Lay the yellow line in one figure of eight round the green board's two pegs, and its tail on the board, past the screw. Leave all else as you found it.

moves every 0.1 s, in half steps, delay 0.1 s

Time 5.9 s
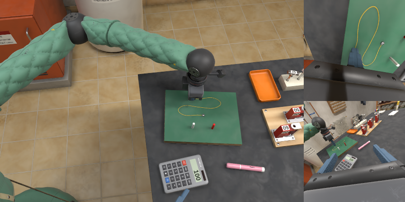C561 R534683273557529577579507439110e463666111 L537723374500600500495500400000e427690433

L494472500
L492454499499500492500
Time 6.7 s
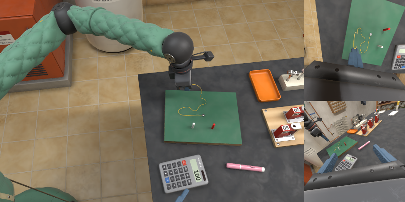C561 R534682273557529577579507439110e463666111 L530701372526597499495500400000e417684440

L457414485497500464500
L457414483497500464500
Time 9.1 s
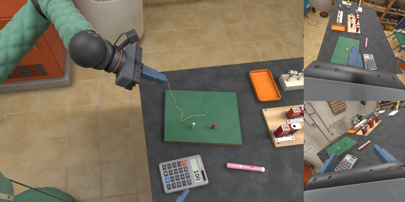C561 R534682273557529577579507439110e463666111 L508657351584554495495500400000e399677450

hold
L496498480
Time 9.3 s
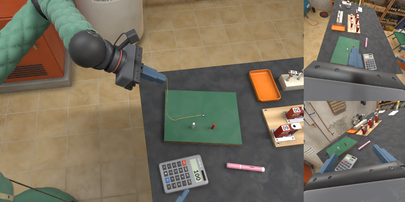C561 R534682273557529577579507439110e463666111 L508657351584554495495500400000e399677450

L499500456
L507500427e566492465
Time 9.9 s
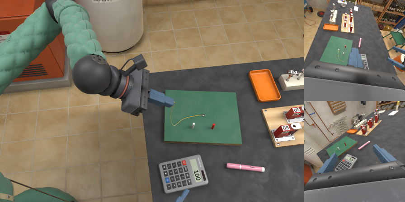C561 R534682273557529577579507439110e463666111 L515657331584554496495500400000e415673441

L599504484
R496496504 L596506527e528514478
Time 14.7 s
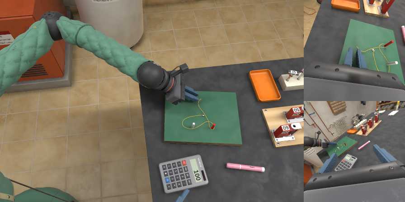C561 R534683273557529577579507439110e463666111 L541720374578562496495500400012e397703450

R496496502 L436448503500500500540e467474517
L430438503500500500540
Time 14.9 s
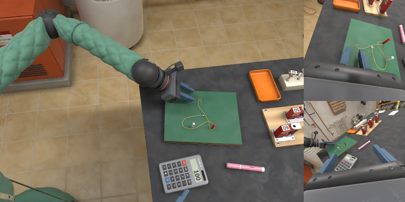C561 R534683273557529577579507439110e463666111 L536716374578562496495500400026e394702452

L432432503500500500540
L442434502500500500540
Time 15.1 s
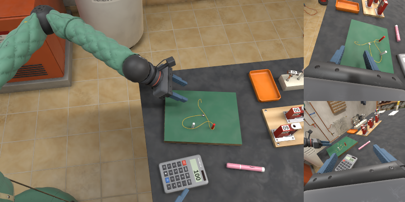C561 R534682274557529577579507439110e463666111 L529710374578562497495500400066e389698454

L454440501500500502523
R500498498 L466452503
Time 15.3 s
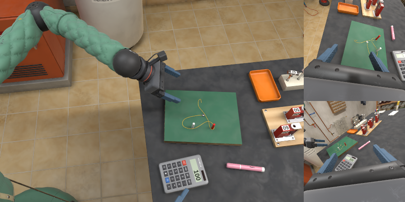C561 R534682273557529577579507439110e463666111 L523703375579562497495500400106e385695456

L476468500
L488482501
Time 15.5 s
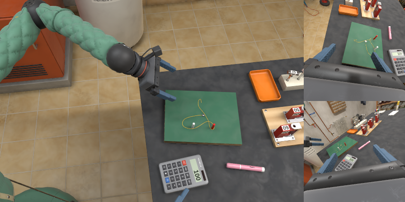C561 R534682273557529577579507439110e463666111 L519698375578562497495500400110e383693457

hold
hold
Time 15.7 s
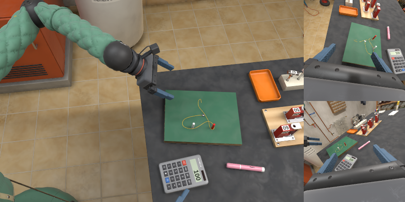C561 R534682273557529577579507439110e463666111 L517696375578562497495500400110e382693457

hold
hold
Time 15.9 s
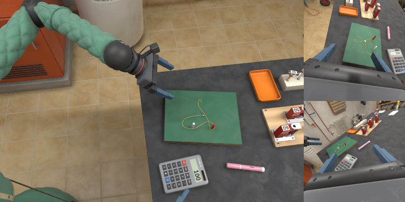C561 R534683273557529577579507439110e463666111 L518696375578563497495500400110e382693457

R496496500
hold
R498498500
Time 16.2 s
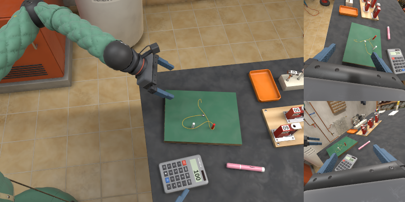C561 R534682273557529577579507439110e463666111 L518696375578563497495500400110e382693457

hold
hold
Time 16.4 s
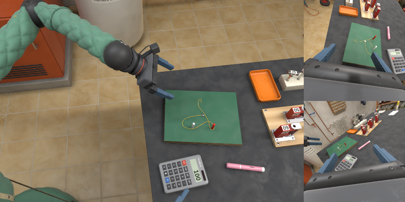C561 R534683273557529577579507439110e463666111 L518696375578563497495500400110e382693457

hold
hold
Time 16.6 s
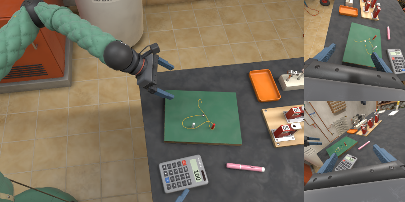C561 R534683273557529577579507439110e463666111 L518696375578563497495500400110e382693457

hold
hold
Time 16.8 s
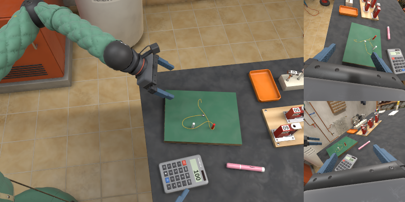C561 R534683273557529577579507439110e463666111 L518696375578563497495500400110e382693457

done
